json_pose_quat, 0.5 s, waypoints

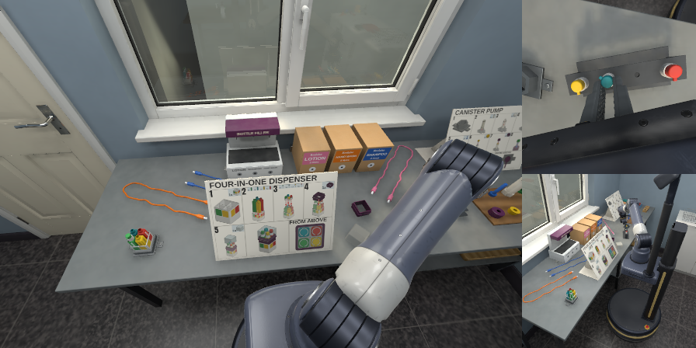R 372 -531 87, -28 -16 -95, -48 88 -1, 14. Base. Head -6 49. Camera 19 144 774, 66 -7 -75, -10 -99 0
{"arm": {"position": [0.372, -0.531, 0.087], "rotation": [0.155, 0.243, -0.956, 0.044], "gripper": 0.014}, "base": [0.000, 0.000, 0.000], "head": [-0.101, 0.850]}

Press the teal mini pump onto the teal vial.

{"arm": {"position": [0.372, -0.527, 0.155], "rotation": [0.153, 0.259, -0.953, 0.040], "gripper": 0.000}, "head": [-0.102, 0.850]}
